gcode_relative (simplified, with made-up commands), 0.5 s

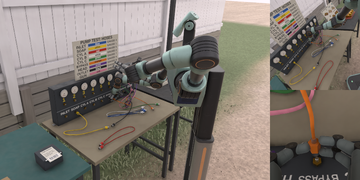R 523 -546 52, 21 -19 -96, 66 75 0, 13, tips 0 -16 129, 12 14 129, -12 14 130. L 351 98 554, 4 -94 -34, -91 11 -40, 126, tips 0 102 126, 12 -103 129, -12 -103 129. Base. Camera 333 1253 981, 0 -91 -42, -100 -2 3

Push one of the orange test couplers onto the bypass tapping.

T1 G91 G1 X15.9 Y-11.7 Z0.1 A-0.6 B-0.6 C0.0 S0.0
T2 G91 G1 X-0.1 Y0.1 Z0.0
